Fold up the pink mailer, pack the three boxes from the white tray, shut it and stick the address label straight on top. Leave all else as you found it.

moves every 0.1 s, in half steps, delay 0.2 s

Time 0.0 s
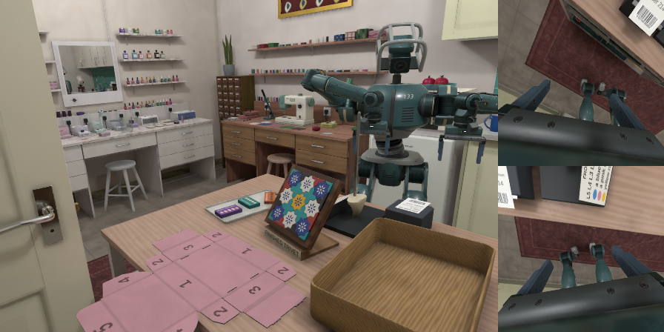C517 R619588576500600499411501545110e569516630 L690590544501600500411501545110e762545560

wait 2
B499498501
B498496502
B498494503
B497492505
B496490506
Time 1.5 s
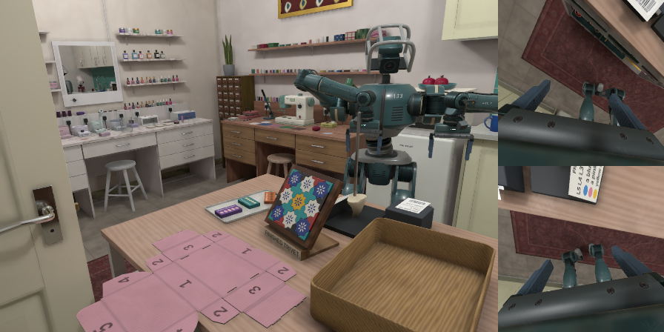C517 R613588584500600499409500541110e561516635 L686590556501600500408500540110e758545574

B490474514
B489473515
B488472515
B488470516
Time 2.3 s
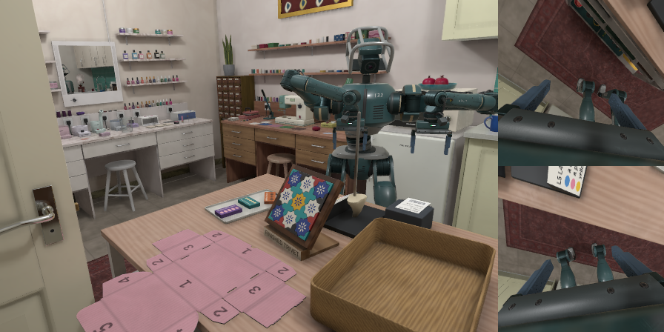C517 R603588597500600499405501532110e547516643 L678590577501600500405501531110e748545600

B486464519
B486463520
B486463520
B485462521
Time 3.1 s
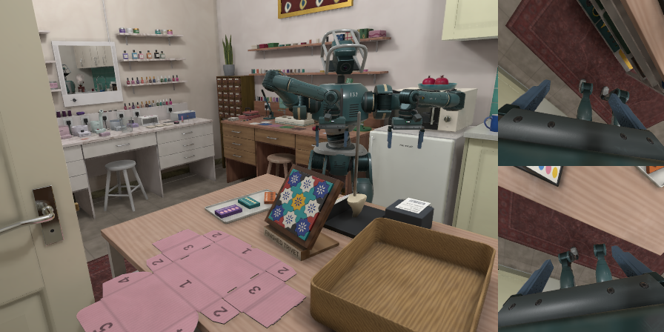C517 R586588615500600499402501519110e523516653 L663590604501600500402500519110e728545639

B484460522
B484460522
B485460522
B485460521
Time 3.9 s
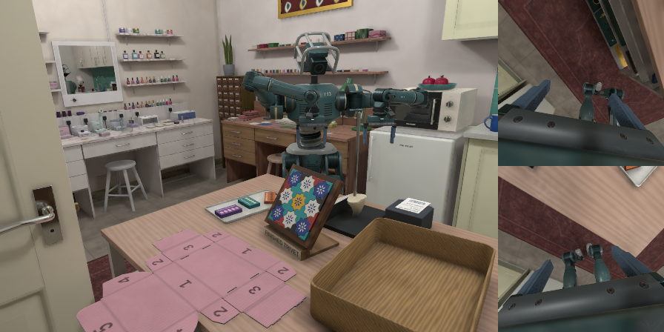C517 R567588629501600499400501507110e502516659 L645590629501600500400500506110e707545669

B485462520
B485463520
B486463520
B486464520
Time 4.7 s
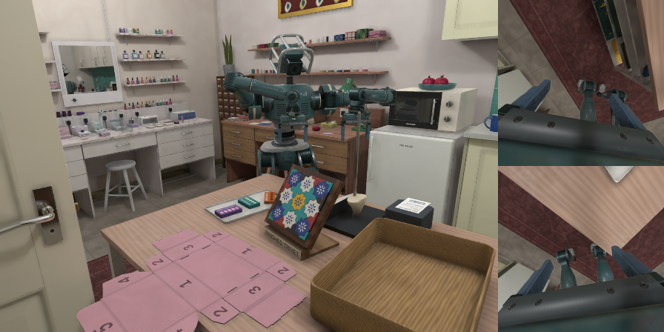C517 R546588642501600499400501494110e476516663 L624590652500600500400501493110e678545701

B488469517
B489471516
B489472515
B489474514
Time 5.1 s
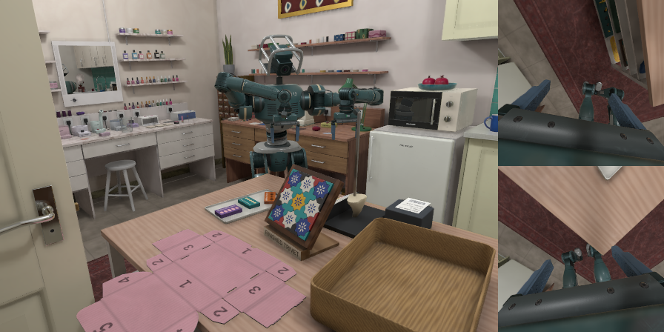C517 R538588646501600499401501489110e468516663 L615590659500600500401501488110e668545710

B490475514
B491477513
B492478512
B492480510
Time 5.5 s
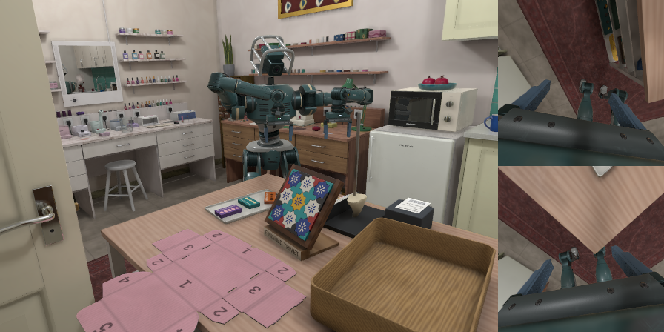C517 R530588649501600500401501484110e458516663 L606590666500600500401501483110e655545721

B492482509
B493484509
B494485508
B495487507
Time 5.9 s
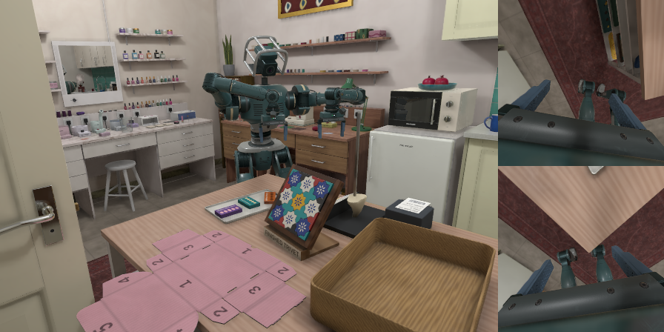C517 R525588651501600500402501481110e452516663 L600590671500600500402501480110e648545727

B496489506
B497491505
B497493504
B498495503
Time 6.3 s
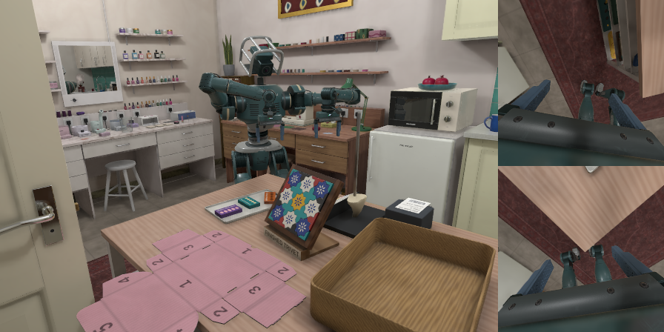C517 R522588652501600500402501479110e449516663 L597590673500600500402501479110e644545730

B499497502
hold
hold
B500498500
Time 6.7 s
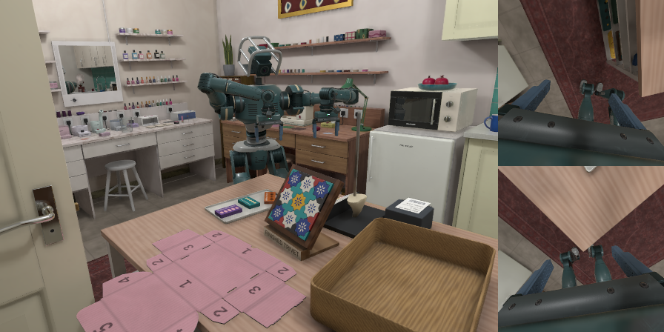C517 R520588653501600500402501479110e447516663 L595590674500600501402501478110e641545731

B500496501
B501495502
B501493503
B501492504
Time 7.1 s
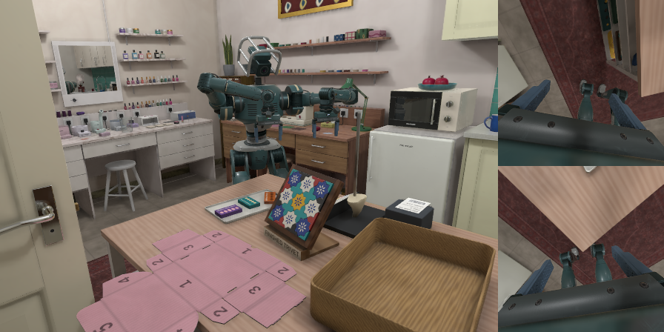C517 R519588652501600500402501478110e446516662 L594590674500600500403501478110e640545731

B502490504
B502489504
B502487505
B502486506
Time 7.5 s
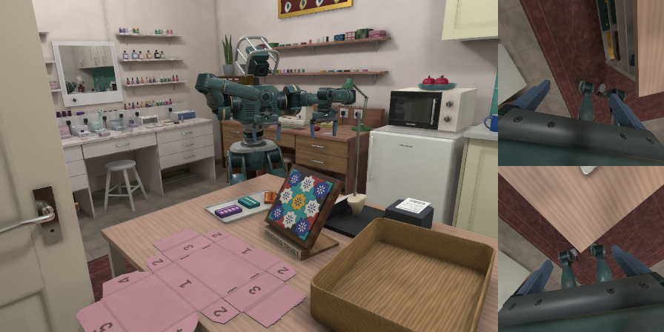C517 R517588651501600500403501477110e445516660 L592590673500600500403500477110e638545731

B503485506
B503484507
B503482507
B503481508
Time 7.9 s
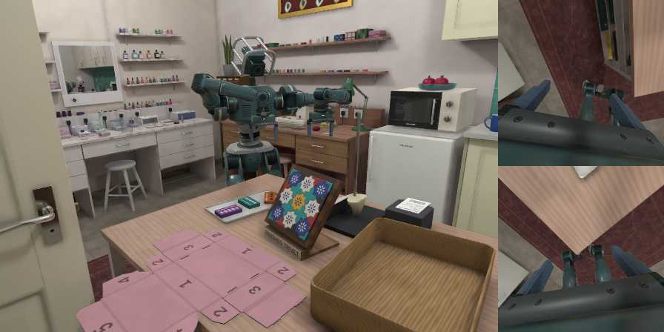C517 R513588649501600500403501476110e440516657 L587590672500600500403501475110e632545731

B503479508
B504478509
B504477509
B504476510
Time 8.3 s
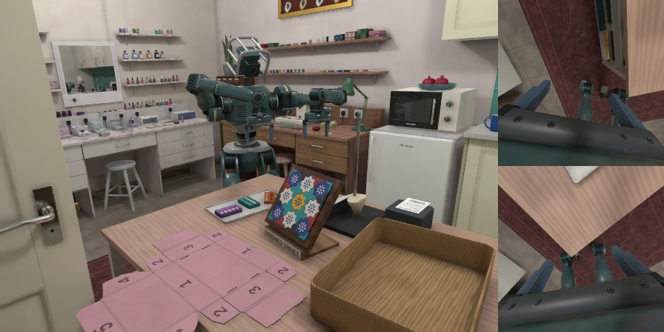C517 R508588645501600500404501473110e435516652 L581590671500600501404500472110e625545731

B504475511
B505473511
B505472511
B505471511
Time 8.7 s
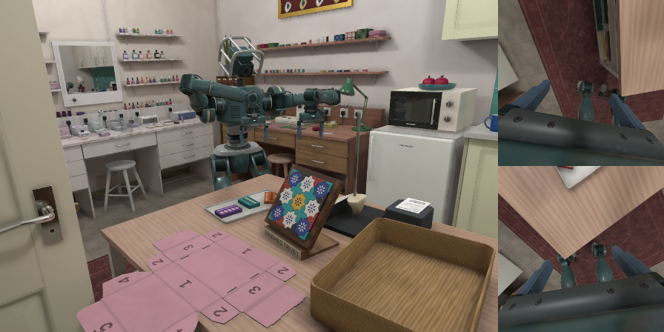C517 R500588640501600500405501470110e426516644 L573590669500600500405500469110e613545730

B505470512
B505469513
B505469513
B506468513
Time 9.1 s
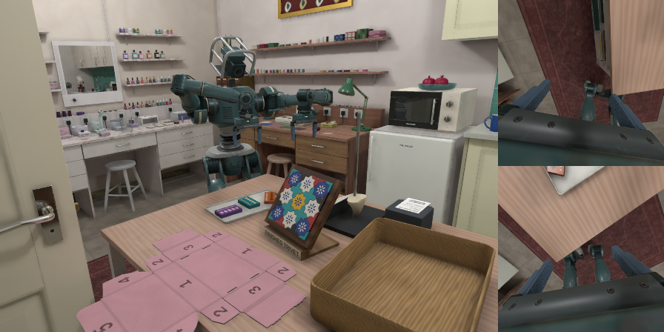C517 R492588635501600500406501466110e418516636 L563590666500600501406501465110e601545729

B506466513
B506466514
B506465514
B506464515
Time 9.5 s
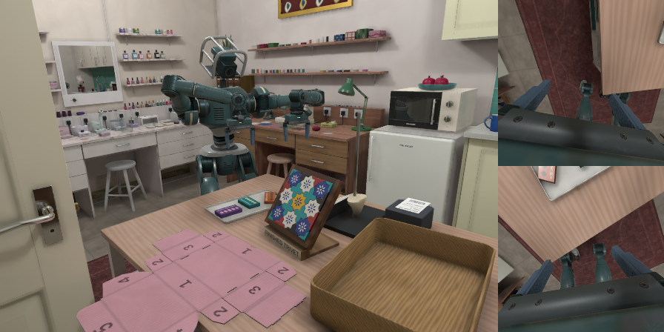C517 R483588628501600500407501462110e409516626 L553590662500600501408501462110e589545727

B506464515
B507463515
B507462515
B507462515
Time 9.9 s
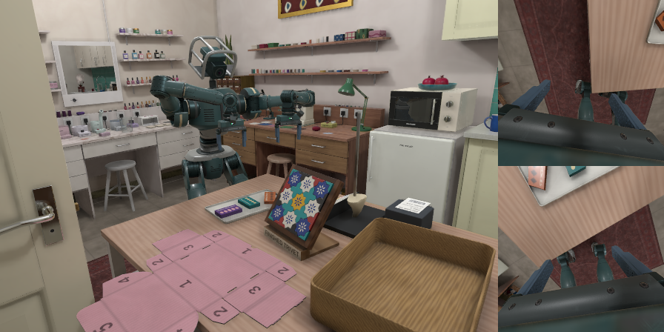C517 R475588622501600500409501459110e403516618 L544590658500600501409501458110e578545725

B507462516
B507461516
B506460516
B506460516
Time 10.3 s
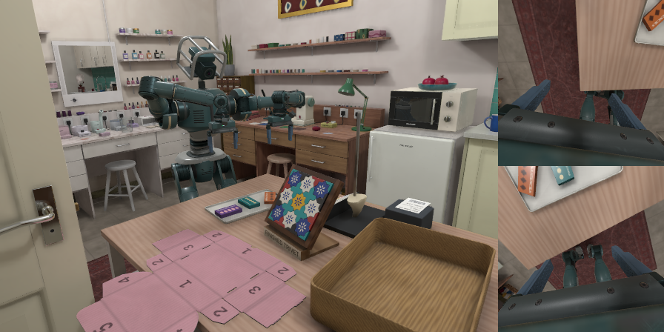C517 R466588613501600500411501454110e394516606 L533590653500600501411500454110e564545721

B507460516
B508461516
B507461516
B507460516
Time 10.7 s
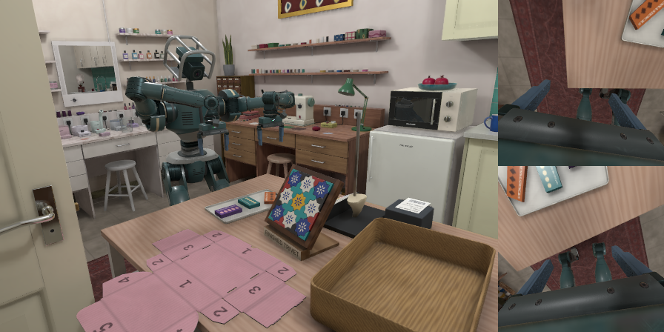C517 R455588603501600500414501449110e383516590 L520590647500600501414501449110e546545716

B507459517
B507459517
B507460516
B507460516
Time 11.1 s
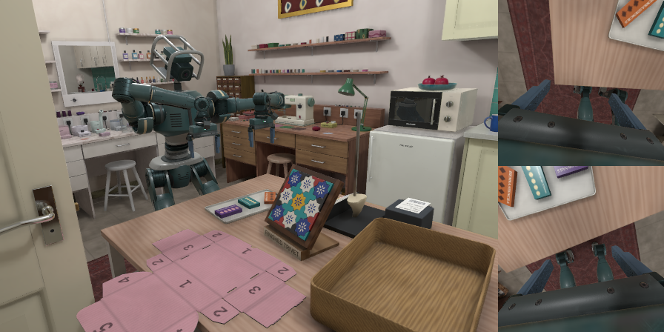C517 R446588593501600500417501445110e375516577 L509590640500600501417501444110e531545710

B507460516
B507461516
B507461516
B507461516
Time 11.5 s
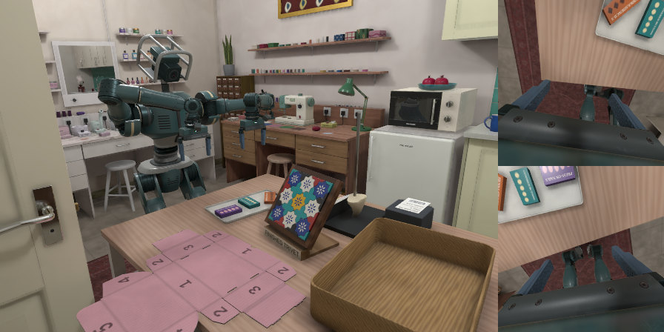C517 R439588584501600500419501441110e369516566 L499590634500600501419501441110e520545706

B507462515
B507462515
B506463515
B506463515
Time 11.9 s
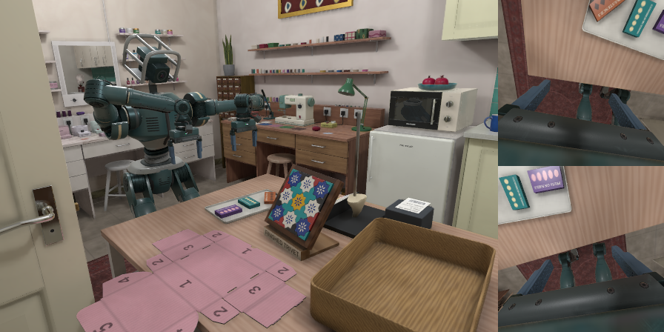C517 R431588574501600500422501437110e362516553 L489590627500600501422501437110e506545699

B506464515
B506464515
B506465514
B506466513
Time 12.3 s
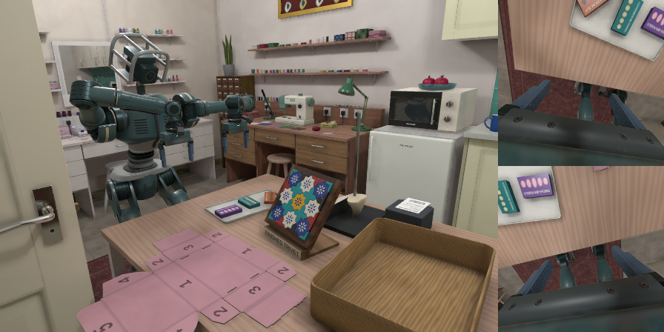C517 R425588564501600500425501434110e357516539 L480590619500600501425501433110e494545693

B506467513
B506468513
B506469513
B505470513
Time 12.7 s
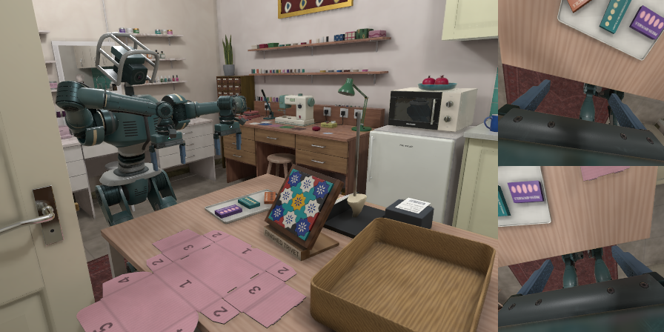C517 R419588555501600500428501431110e352516527 L472590612500600501428501430110e482545686

B505470512
B505471512
B505472511
B504474510
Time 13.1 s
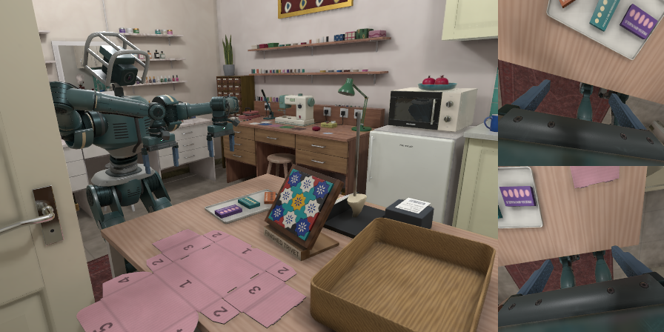C517 R414588546501600500431501428110e348516516 L465590606500600501431501428110e472545680

B504475510
B504476510
B504477509
B504479509
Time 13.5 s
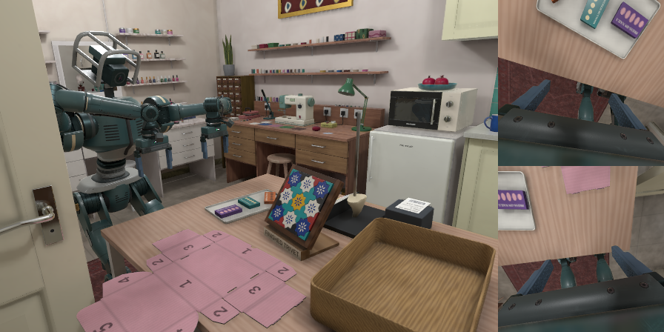C517 R410588539501600500433501426110e345516506 L459590600500600501434501425110e464545674

B504480508
B503481508
B503482507
B502484507
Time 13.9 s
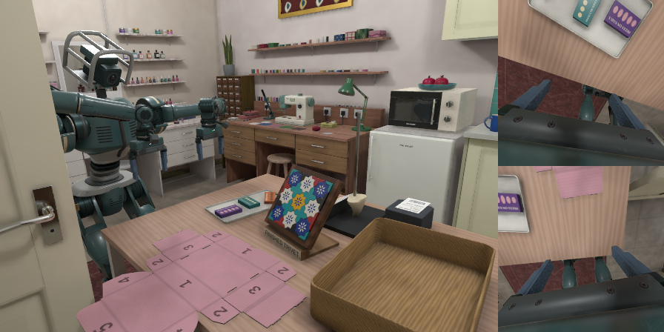C517 R407588532501600500435501424110e343516496 L454590594500600501436501423110e456545668

B502486506
B502487505
B502488505
B502489504
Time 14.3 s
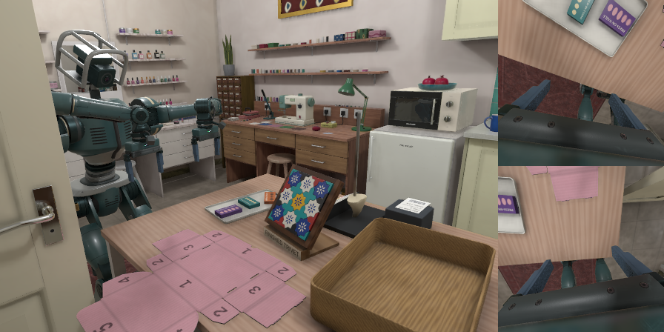C517 R405588527501600500437501423110e341516490 L451590591500600501437501422110e451545664

B502490504
B501492503
B501494503
B501496502
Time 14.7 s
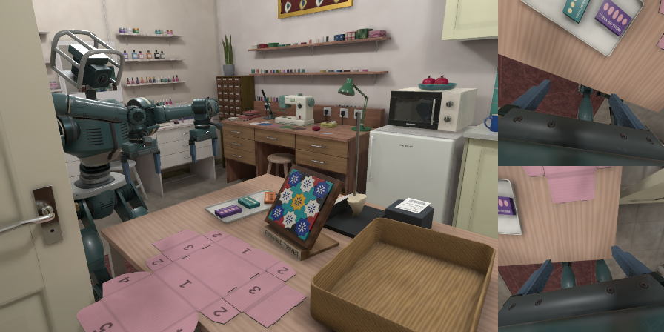C517 R404588525501600500438501422110e341516487 L449590588500600501438501421110e449545662

B501497501
hold
hold
hold
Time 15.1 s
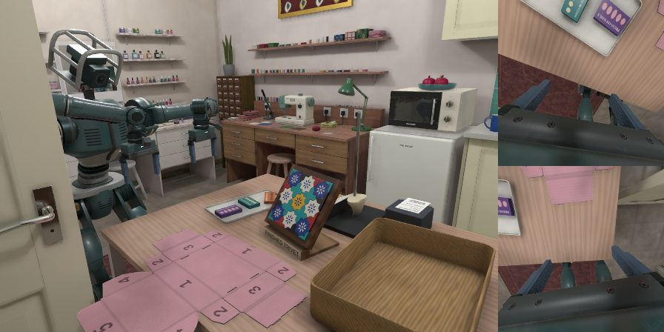C517 R403588523501600500438501422110e340516485 L448590587500600501438501421110e447545661

R505514478500526500460 L506512457494508496490
R511530453500552500460 L512524413488514493500
R513536443500560500460 L513530397487518491500
R511534444500560500460 L512530399486518489500
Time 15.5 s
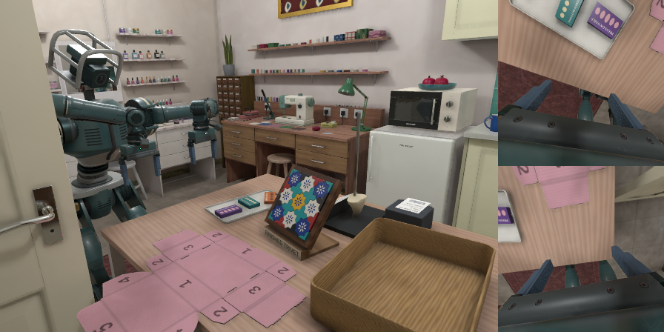C517 R405591518501600500424501435101e340517484 L449593578503600496434499425100e449546654

R513534448500560500460e499510494 L513528401483518488500
R515534447500558500460e503510496 L512528399484518490500
R515534447500558500460e505514496 L512528399484518490500
R515534447500560500460 L512528399484516490500
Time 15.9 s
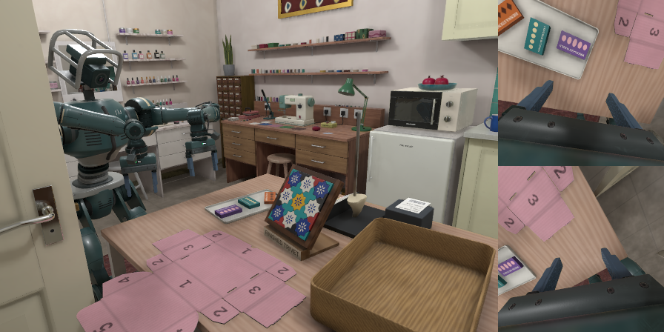C517 R408599506500600500403500476065e340520482 L452599556509598485424497435100e452549638

R516534449500560500460 L515528400484516490500
R516534449498558501460 L515528400484518490500
R517534446498558501463 L513528401483518488500e490514436
R517532446499558498500 L512528399483518488500
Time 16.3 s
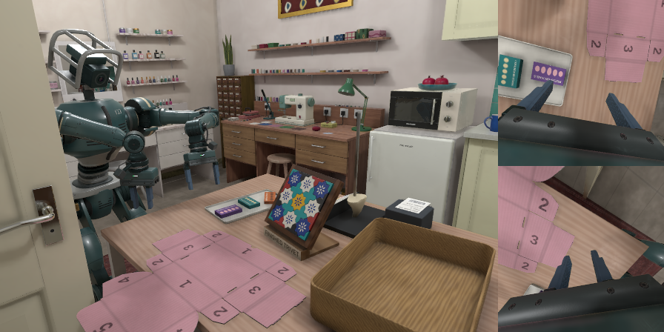C517 R411606494500600500402500522029e342525481 L456605534513595472416496446100e451554623

R519532447499560498500e510538493 L514526398484518490500
R518532449500558500500 L513528401484518490500
R514526458500544500500 L513528401483516488500
R510516473498528501500 L513526405484516490500
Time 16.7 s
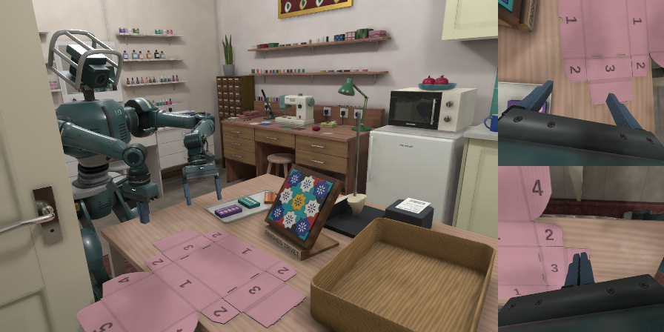C517 R414613484500600500419500558000e343530481 L458611514516591461410497457100e448557612

R506508489 L512520426488514493500
R501502497500502500500 L508514452493508494500
L504506476496504495500
hold
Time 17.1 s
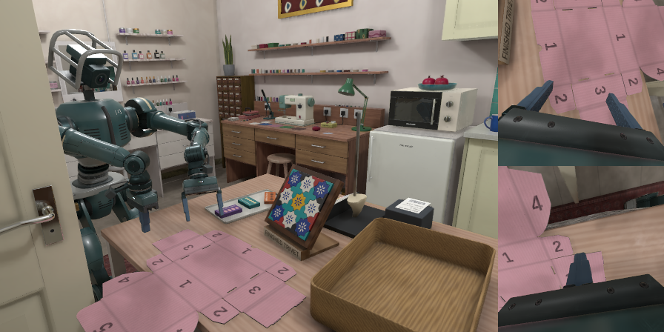C517 R416616479500600500431500572000e346535481 L461616496516586451406499467100e441562598

hold
hold
R502530499 L505542502
R504558498 L508582503
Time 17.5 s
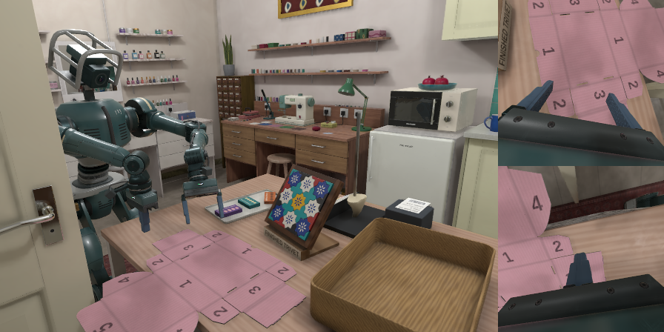C517 R416616479500600500431500572000e346534481 L461617494517585450405500468100e440563595

R505570497 L506580504
R505564497 L504550505e492520497
R504550498e507538501 L501530502e495508498
R502536499499502498500e501534497 L500522500
